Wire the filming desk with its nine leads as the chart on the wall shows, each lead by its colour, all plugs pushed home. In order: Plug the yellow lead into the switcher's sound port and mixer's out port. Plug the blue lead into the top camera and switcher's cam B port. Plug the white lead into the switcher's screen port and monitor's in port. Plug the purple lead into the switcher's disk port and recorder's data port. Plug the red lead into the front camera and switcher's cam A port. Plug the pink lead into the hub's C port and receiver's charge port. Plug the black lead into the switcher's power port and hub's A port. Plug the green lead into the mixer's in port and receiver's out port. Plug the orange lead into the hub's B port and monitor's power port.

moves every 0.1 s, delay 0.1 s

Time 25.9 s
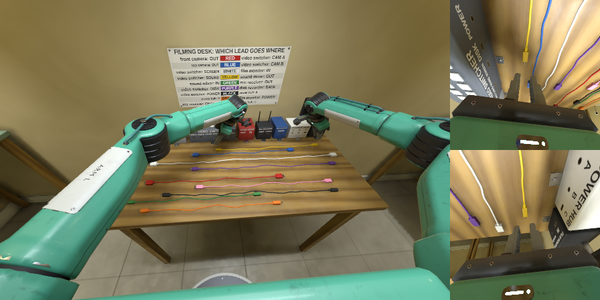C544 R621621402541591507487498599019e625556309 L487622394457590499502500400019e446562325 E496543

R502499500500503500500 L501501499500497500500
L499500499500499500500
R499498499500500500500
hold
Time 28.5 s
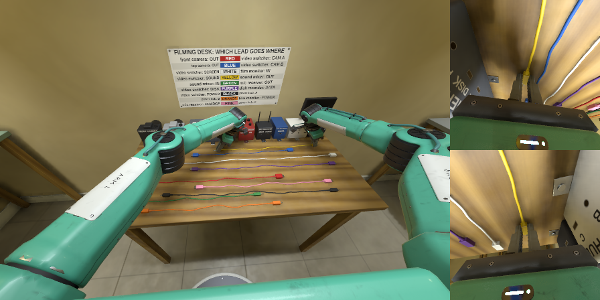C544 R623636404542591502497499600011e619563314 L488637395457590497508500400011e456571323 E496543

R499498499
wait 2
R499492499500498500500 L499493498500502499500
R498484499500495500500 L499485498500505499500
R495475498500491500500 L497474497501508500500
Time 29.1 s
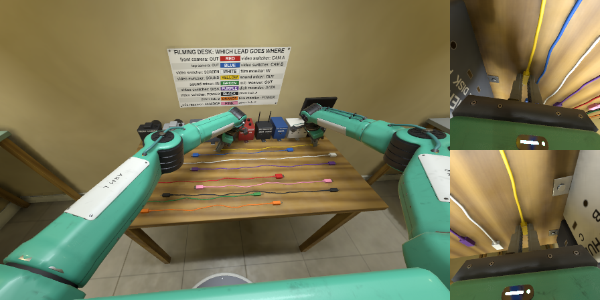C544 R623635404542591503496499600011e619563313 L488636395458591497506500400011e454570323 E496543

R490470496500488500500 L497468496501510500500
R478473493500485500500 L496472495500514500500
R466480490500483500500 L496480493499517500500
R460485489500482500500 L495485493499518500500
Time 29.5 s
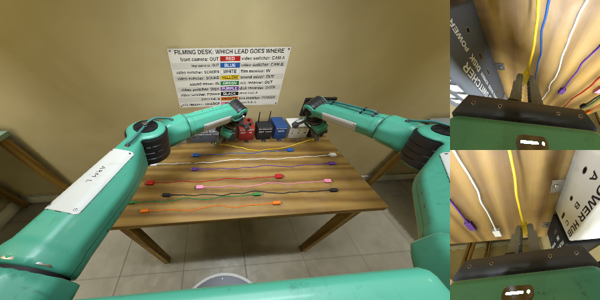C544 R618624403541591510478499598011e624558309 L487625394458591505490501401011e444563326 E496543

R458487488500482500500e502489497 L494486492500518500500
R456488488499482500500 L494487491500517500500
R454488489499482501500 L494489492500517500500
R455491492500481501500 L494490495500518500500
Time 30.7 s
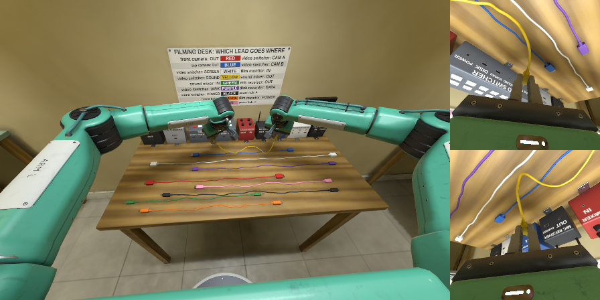C544 R563614394521591537414499551011e619551313 L481614389474591533422500438011e415554324 E496543

R458502500500483501500 L496501501500517500500
R455507502500483500500 L494508504500517500500
R452511505500483500500 L493513508500518500500
R452515508500483500500e470510517 L492518512500518499500
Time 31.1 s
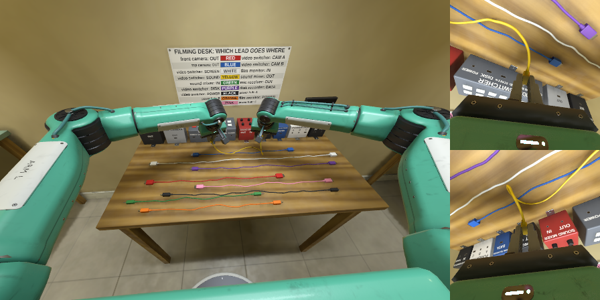C544 R541616395509591541403499523011e612552319 L479616391485591539407500465011e408554323 E496543

R458518511500484500500e471511515 L494520514500516499500
R474516514501488500500e478512511 L496518516501512500500
R490514516501492501500e485511507 L498514516501508500500
R498508513500495501500 L500508513500505500500
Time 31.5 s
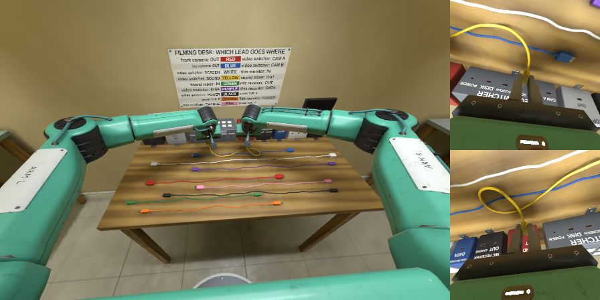C544 R525624400500591542400499501011e601557325 L477625397495591541401500487011e405560322 E496543

R500504507500497500500 L501504507500503500500
R500501503 L500501502
hold
hold
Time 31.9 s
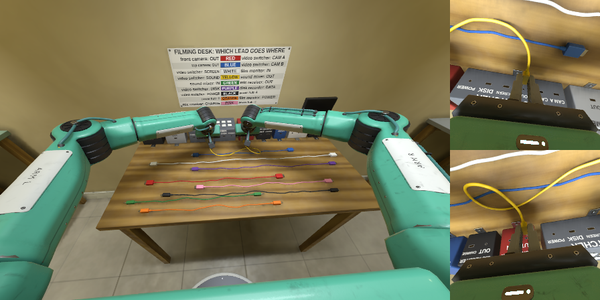C544 R524626404497591542400499495011e598558326 L477628401497591542400500493011e406561322 E496543

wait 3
L500499500
hold
hold
L500499499
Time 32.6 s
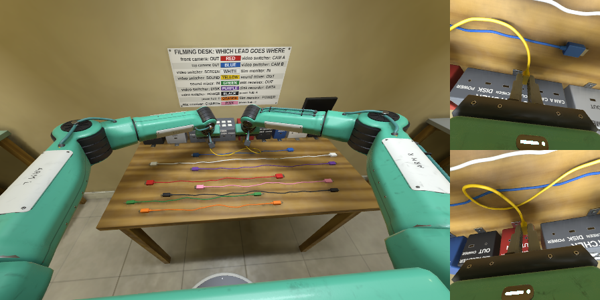C544 R524626405497591542400499495011e598558326 L477628402497591542400500493011e407561322 E496543

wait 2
R501499500 L498499503
R502499502500499501500 L496499507
R502499505 L496499508
R501499506 L498499507
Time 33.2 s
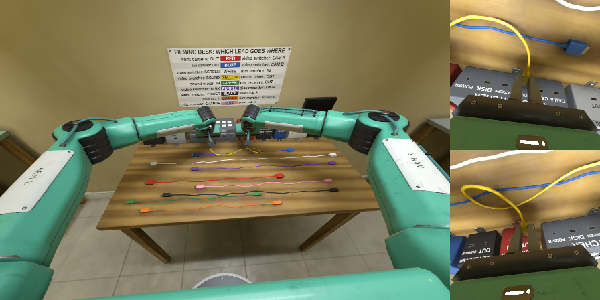C544 R524626405496591542400498495011e599558326 L477628403497591542400500493011e407562323 E496543

R499500505 L500500505
R499501504 L500501503
R499501503 L499501503
R499500503 L499501503
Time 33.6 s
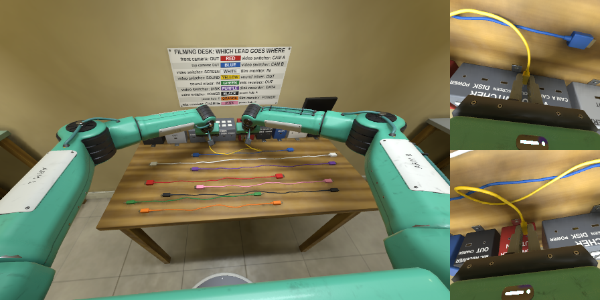C544 R525627408496591542400498494011e597559326 L476628406497591542400500493011e409562323 E496543

R499499504 L500500504
R499499505 L499498505
R499499507 L499498507
R499499509 L499499510
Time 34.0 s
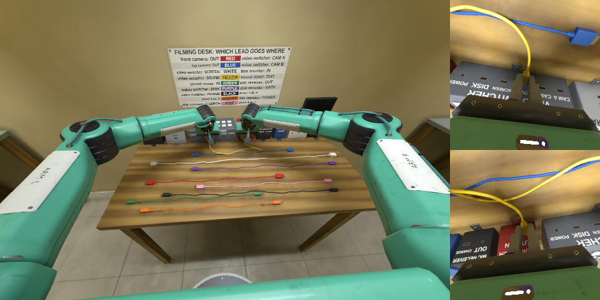C544 R524627410496591542400498495011e596560327 L476629408497591541400500493011e410563324 E496543

R499499509 L499499509
R499499510 L499499509
L499499509
hold
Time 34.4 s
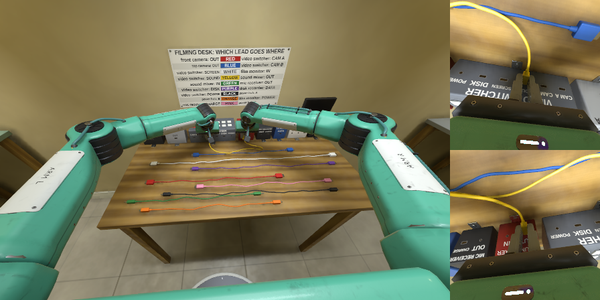C543 R524627413496591541400498494011e594560329 L476629411497591540400500493011e413563325 E496543

R499499505 L499499505502500500500
hold
hold
R499499503 L499499503
R499499500 L500499500
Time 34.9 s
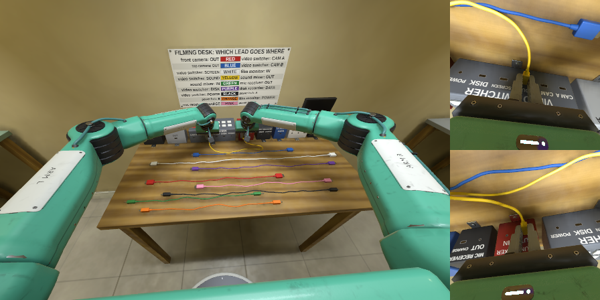C543 R524627413496591541400498494011e593560329 L476629412497591540400500493011e413563325 E496543

R499499499 L500499498
R499499498 L500499497
R499499498
hold
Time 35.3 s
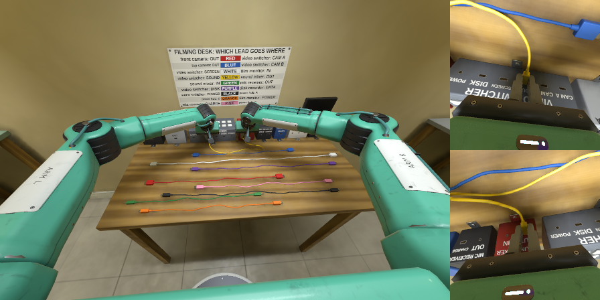C544 R524627412496591542400498494011e595560327 L476629410497591542400500493011e411563324 E496543

hold
R499499498500500500511 L500499497500500500511
hold
hold
L499498499
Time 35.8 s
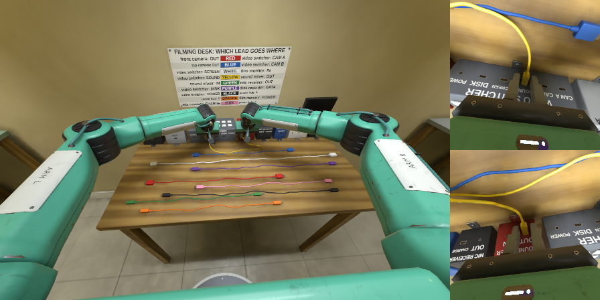C544 R524627412496590542400498495022e595560327 L476629410497591542400500493022e411563323 E496543

R500496497 L500495498
R501489493 L500489494
R504483490500502500506e506489498 L499484489500498500506
R510481487500507500500 L497481485500494500500
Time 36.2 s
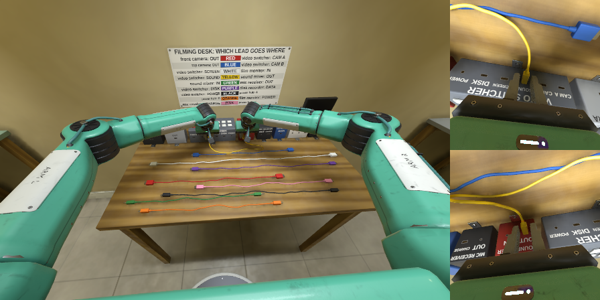C544 R524626410496591542400498494022e596559327 L476627408497591542400500493022e410561323 E496543

R517485487500512500500 L495485484500488500500
R522493489500516500500 L494493486500484500500
R526499491499518500500 L493498488500482500500
R526501492499519500500 L492500488500481500500
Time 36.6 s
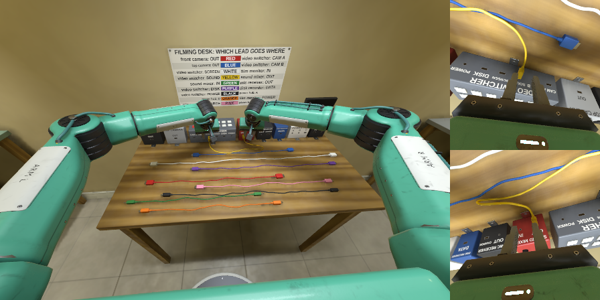C544 R531620406503590542401498511028e601555325 L474621403490591541403500477028e408558323 E496543

R526500492500519499500 L491500487500481500500
R526500491500519499500e507497496 L490500487499481500500
R526499491500519500500 L490500487499482500500
R525499492500519500500 L490500487500482500500
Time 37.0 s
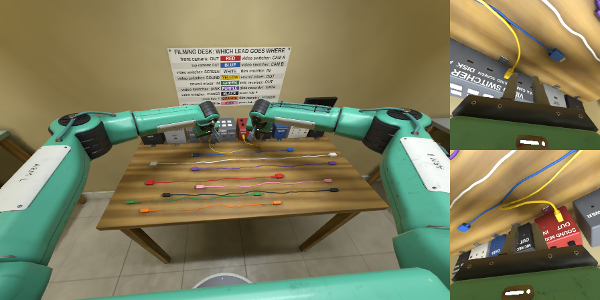C544 R543621402515591539408498539028e606554322 L470621398479591536414500450028e408557323 E496543

R525499493500519500500 L491500489500481500500
R525499494500519499500 L492500491500481500500
R525500495500519499500 L493500492500481500500
R524500495500519500500e503500498 L493499493500481500500
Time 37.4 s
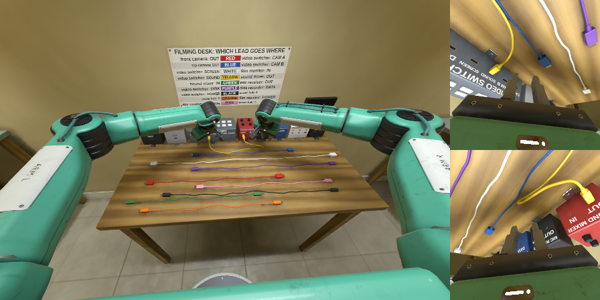C544 R554621399526591533423498564028e609554320 L466622393469591529431500427028e409557323 E496543

R524499495500519500500e503499498 L493499493500481500500
R524499495500518500500e502501499 L493499492500482500500
R524500495499518500500e502503499 L493500492500482500500
R524500495500519499500e501503499 L493500492500481500500
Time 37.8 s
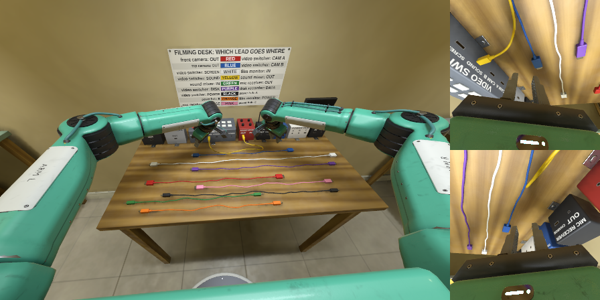C544 R565622397533591524445498583028e611555319 L464622390462591519455500411028e411559324 E496543

R524500495500519499500e500502500 L493499492500481500500
R524499494500519500500 L493500492500481500500
R523498495500518500500 L493499492500482500500
R522500495500518499500 L493500492500482500500
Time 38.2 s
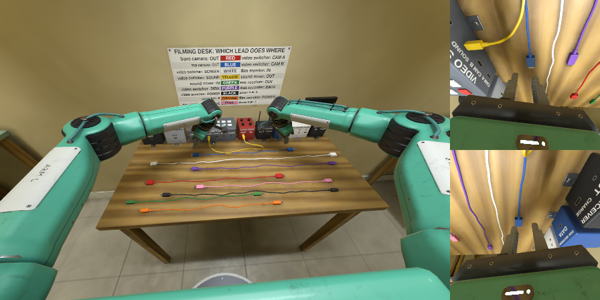C544 R576621395539591513471499596028e614555318 L461622387458591507483500402028e413560324 E496543

R518499496500515499500 L494500493500485500500
R512499496500510500500 L496500495500490500500
R506499497500506500500 L497499497500494500500
R502498498
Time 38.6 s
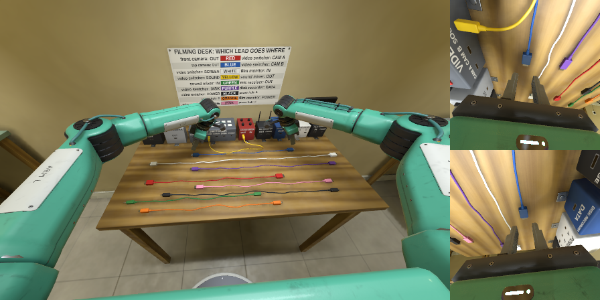C544 R584622394541591503493500600028e615556317 L459622385458591498505500400028e413561324 E496543

hold
hold
R499499499 L499499498
hold
hold
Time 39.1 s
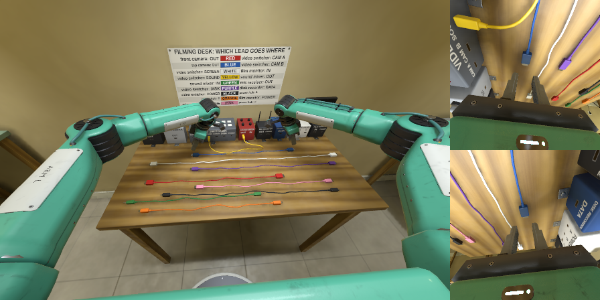C544 R585622394541591502495500600028e615556317 L459622385458591497507500400028e413561324 E496543

hold
R501510500 L501510500
R502521501 L502521501
R502525501e493511505 L502526501499499500500
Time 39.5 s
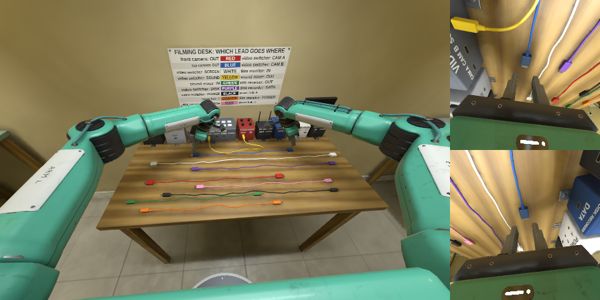C544 R585625394541591502495500600028e615557317 L459625385458591497507500400028e414562324 E496543

R501523500e495509502 L502524501
R500516499e494509504 L500518500
R500511498 L499511498
R499506498 L499506498
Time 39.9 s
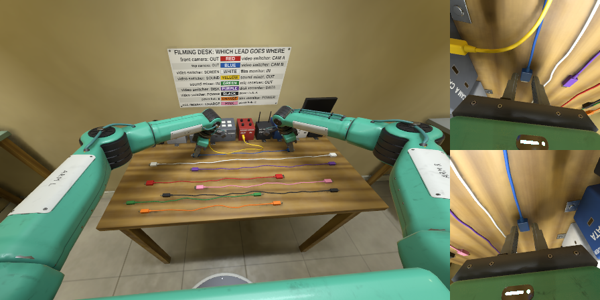C544 R586635394541591502495500600028e613561318 L459635386458590496508499400028e417568324 E496543

hold
hold
R499498499500500500472 L499499498501500500472
hold
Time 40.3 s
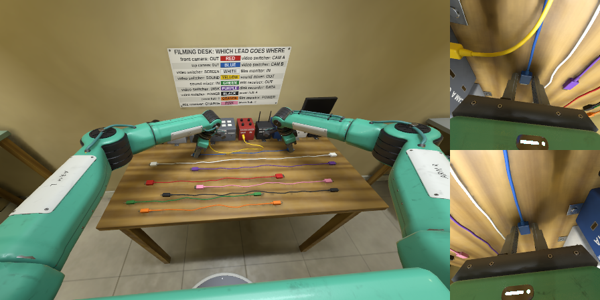C544 R586636394541591502495500600026e613562318 L460636386458590496508499400027e417569324 E496543

L499499499
hold
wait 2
R500492499500498500500 L499493499500502500500
R499484499500495500500 L499485499500505500500
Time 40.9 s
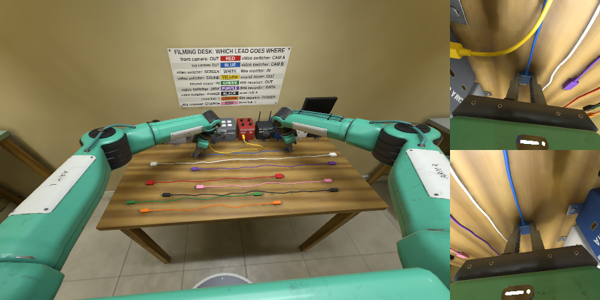C544 R586636395541591502495500600020e613562318 L460636386457590497508500400020e417569324 E496543

R493473499500490500500 L498475500500508500500
R484467499500486500500 L495469500500511500500
R470469499500484500500 L492470500500514500500
R456474498500483500500 L490475501500517500500
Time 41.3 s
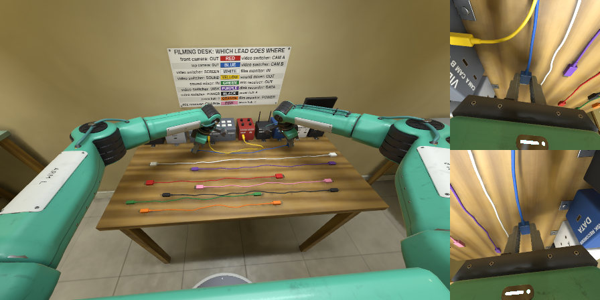C544 R583626395540591508481500598020e615557316 L459627386457590502496500400020e413563324 E496543

R449477497500482500500e480487512 L488478502500518500500
R447480497500482500500e477486513 L487479502500518499500
R446482497500482500500e477490512 L486481501500517499500
R446484496500482500500 L485482500500517500500
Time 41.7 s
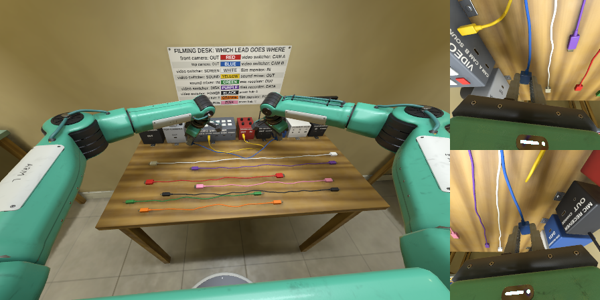C544 R562615394537591519455500589020e609551320 L454616387460591513469500405020e404555322 E496543

R445488495500482500500 L486487499500518500500
R444490496500482500500 L487490500500518500500
R445493496500482501500e470497512 L487492500500518500500
R445495495500481501500e469495511 L488493499500518500500
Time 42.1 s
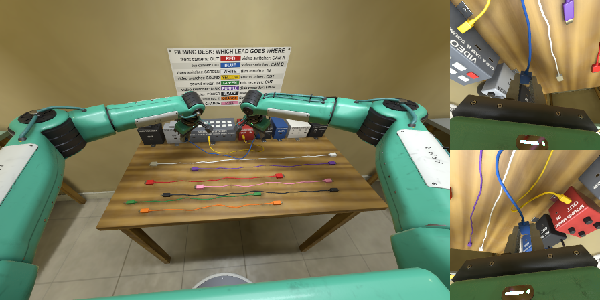C544 R541611393531591527435500576020e598550326 L449611387464591522448500415020e395552318 E496543

R444495495501481500500 L489495498500518500500
R443495495501482500500 L488496498500518500500
R444497496500482501500 L488497499500518500500
R445499496500481501500e466501507 L489498500500518500500
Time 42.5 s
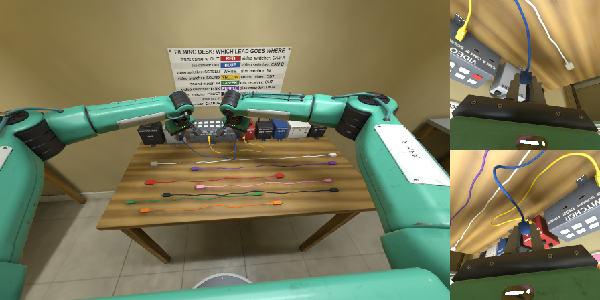C544 R513608391521591536414499551020e585548330 L443609387473591532424500435020e385550313 E496543

R446503497500482500500 L490500500500518500500
R447507499501483500500 L491503501500518500500
R449515502501484501500 L487512504500517500500
R452520505500485501500e462515502 L484522508500517499500
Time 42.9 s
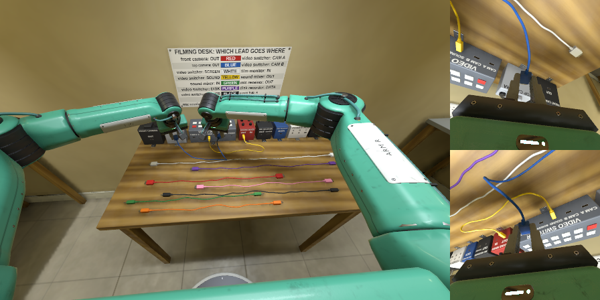C544 R489610391511591540403500526020e569550333 L439610388483591538409500459020e377551308 E496543

R454525508500486500500e459517500 L485529512500518499500
R458525510501486500500 L489530514501517500500
R473522513501489501500 L494524516501512500500
R490516516501492501500 L499516517500508500500
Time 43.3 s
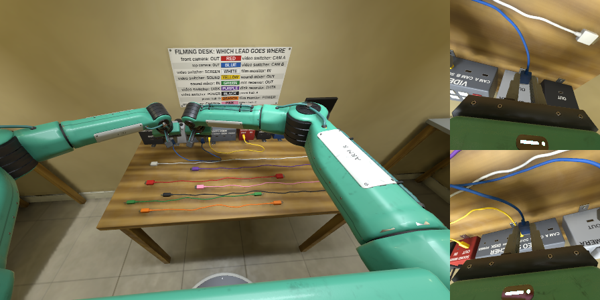C544 R469621395501591541400500504020e552557334 L433622393494591541401500484020e373557305 E496543

R500510514500494501500 L501508512500505501500
R502505509500497500500 L501504507
R501501503 L500501503501501500500
R500499500
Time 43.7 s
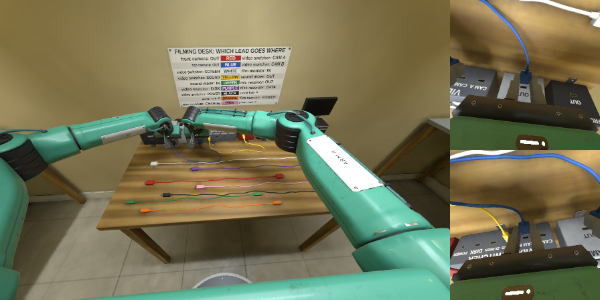C544 R465626401497591541400499495020e548562333 L432627399497591541400500493020e375560306 E496543

hold
hold
hold
hold
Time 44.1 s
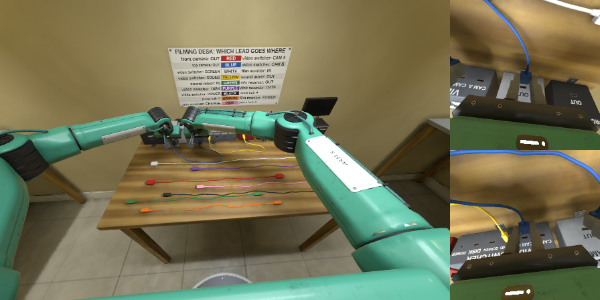C544 R465626401497591542400499495020e548562333 L432627400498591542400500493020e375560306 E496543

R502499499
R503499499 L502498499
hold
hold
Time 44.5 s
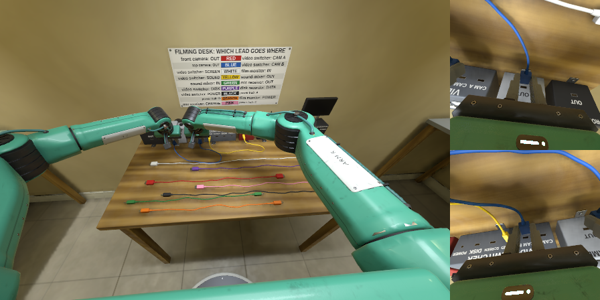C544 R466626401497591542400499495020e548562333 L432627400498591541400500493020e375560306 E496543

hold
R503498503 L499499502
R505498507500499501500 L497498506
R504499508 L498499507
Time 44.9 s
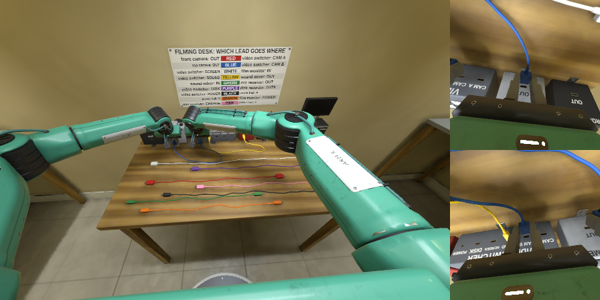C544 R466626402497591542400499495020e548562333 L432627401498591541400500493020e375561307 E496543

R502500507 L500500506
R500501506 L500501506
R500502505 L499501506
R501501505 L500500506
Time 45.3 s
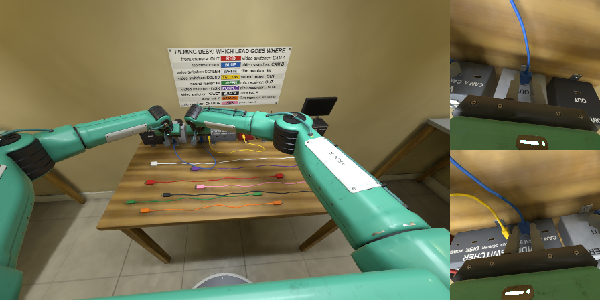C544 R467627406496591541400498494020e547563333 L431628404498591541400500493020e377561308 E496543

R501499506 L501500507
R501499507 L500500507
R500499508 L500500508
R500499509 L500500509
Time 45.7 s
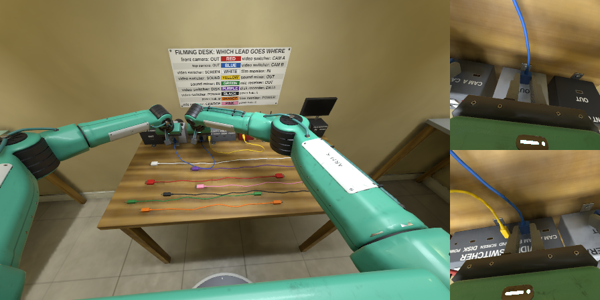C543 R467627408496591540400499494020e545564334 L431628406498591540400500493020e379562310 E496543

R500500509 L500500509501500500500
R501500508
R501499505502500500500e495497500
R501499503 L500500503
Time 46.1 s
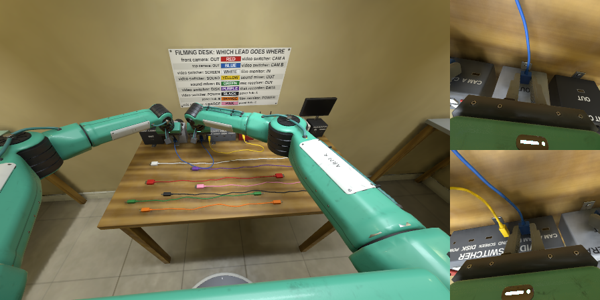C543 R466627410497591540400499495020e543565334 L431628408498592540400500493020e380562311 E496543

R501499500 L500500501
R501499498 L501500499
R501499497 L501499498
hold
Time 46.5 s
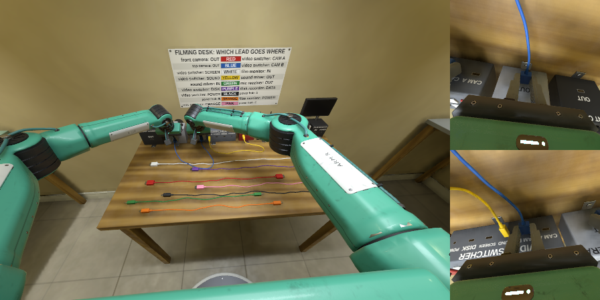C544 R467628408497591542400499495020e544563333 L431628406498591541400500493020e379562310 E496543

L501499498
hold
hold
R502499498500500500511 L501499498500500500511
hold
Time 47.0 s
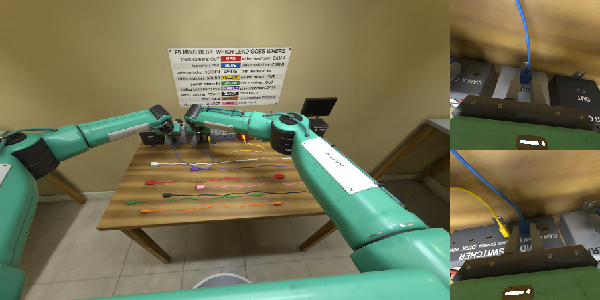C544 R467627408497591542400499495020e545563332 L431628406498591541400500493020e379562309 E496543

hold
hold
R501495497 L501496498
R501489493 L501491495
